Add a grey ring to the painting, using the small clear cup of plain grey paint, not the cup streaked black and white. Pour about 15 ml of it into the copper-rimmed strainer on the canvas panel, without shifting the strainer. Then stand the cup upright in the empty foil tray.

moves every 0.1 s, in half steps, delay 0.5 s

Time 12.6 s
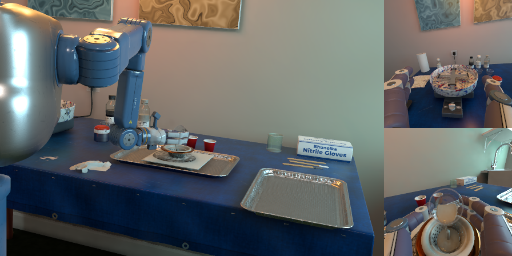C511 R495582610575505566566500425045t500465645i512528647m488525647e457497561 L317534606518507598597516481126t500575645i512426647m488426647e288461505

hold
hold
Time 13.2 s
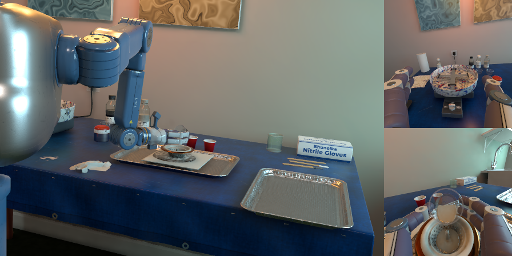C511 R495581610575505566566500425045t500465645i512528647m488525647e457497561 L317534606518507598597516481126t500575645i512426647m488426647e288461505

R507488500480500522500
R507490497477500526500
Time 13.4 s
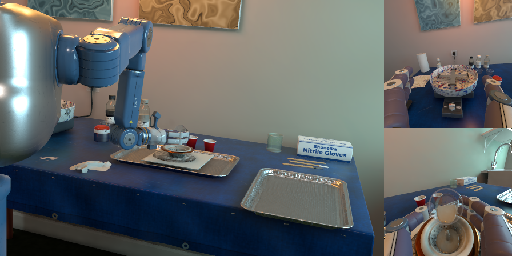C511 R495581610575506566566500425045t500465645i512528647m488525647e457497561 L317534606518507598597516481126t500575645i512426647m488426647e288461505

R507490497477500526500
R507490500476500527500
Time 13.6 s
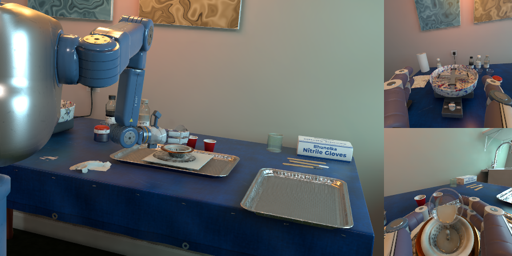C511 R495581610575511565566500425045t500465645i512528647m488525647e458494560 L317534606518507598597516481126t500575645i512426647m488426647e288461505

R508490498476502527500
R513490495476502527500
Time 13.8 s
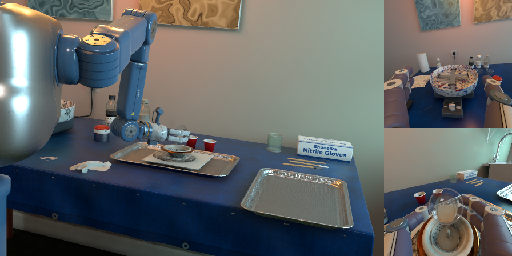C511 R495580611574522564566500425045t500465645i512528647m488525647e462487557 L317534606518507598597516481126t500575645i512426647m488426647e288461505

R521488490476502527500
R532486486476506527500
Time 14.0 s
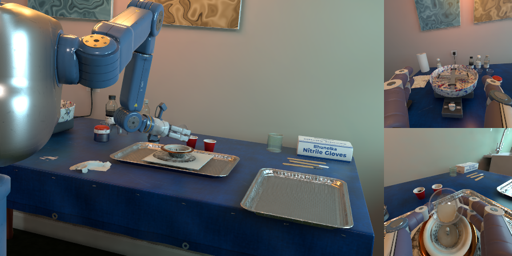C511 R496580611571534562566500425045t500465645i512528647m488525647e467481553 L317534606518507598597516481126t500575645i512426647m488426647e288461505

R542486478479512527500
R551486472480516525500t500505500i500493499m500496499
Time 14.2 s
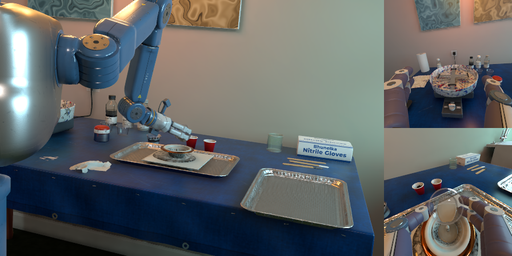C511 R496580611567546558565500424045t500465645i512528647m488525647e472476548 L317534606518507598597516481126t500575645i512426647m488426647e288461505

R561488464482522522500
R569490460486526520500
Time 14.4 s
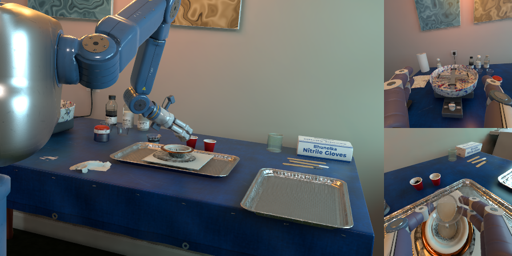C511 R497579610562558553565500424045t500465645i512528647m488525647e480472542 L317534606518507598597516481126t500575645i512426647m488426647e288461505

R571492457489530516500
R573492453490532515500
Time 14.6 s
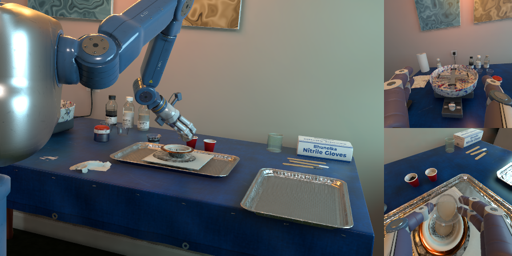C511 R501578609557568546562500422045t500465645i512528647m488525647e489471535 L317534606518507598597516481126t500575645i512426647m488426647e288461505

R571494454492534512500
R571494454493536510500
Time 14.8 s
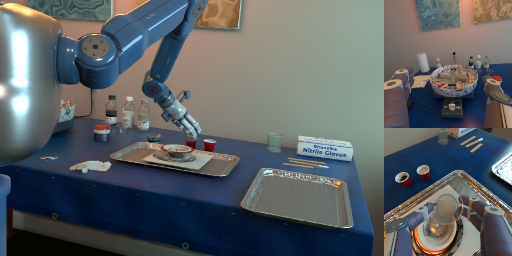C511 R507577606554576537556500417045t500464646i512527647m488525646e498473529 L317534606518507598597516481126t500575645i512426647m488426647e288461505

R572494452494536508500
R569494453497536508500
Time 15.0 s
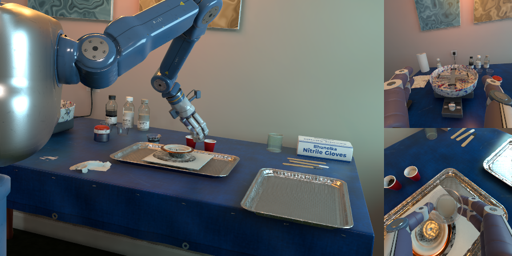C511 R514577602552581529547501412045t500464646i512527647m488525646e506477523 L317534606518507598597516481126t500575645i512426647m488426647e288461505

R567496452497536508500
R566496453498536506500
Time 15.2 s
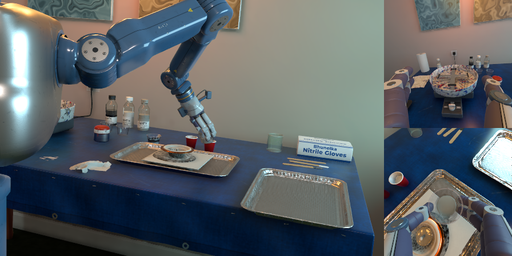C511 R521576598550584520537501407045t500464646i512527647m488525646e511481518 L317534606518507598597516481126t500575645i512426647m488426647e288461505

R565494452498536506500
R565496452498536503500
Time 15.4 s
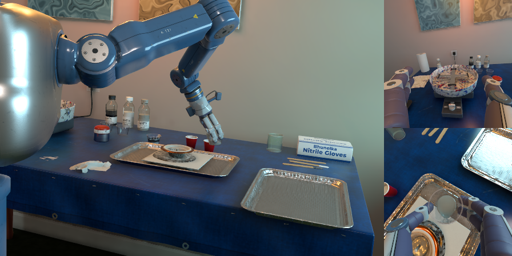C511 R528576595549586512524500403045t500464646i512527647m488525646e515486514 L317534606518507598597516481126t500575645i512426647m488426647e288461505

R562498453498536503500
R560498452501536503500
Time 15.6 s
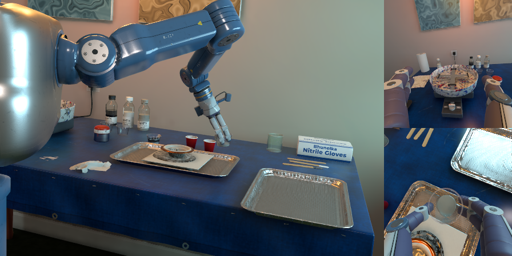C511 R534577591547588505511500401045t500464646i512527647m488525646e518490511 L317534606518507598597516481126t500575645i512426647m488426647e288461505

R560498452501536503500
R559498453499536502500
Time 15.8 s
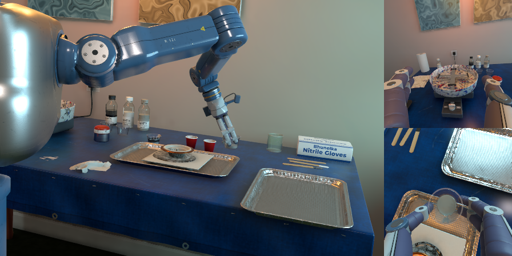C511 R541577588545589499498500400045t500464646i512527647m488525646e520493509 L317534606518507598597516481126t500575645i512426647m488426647e288461505

R556500454500536500500
R553502454500536500500
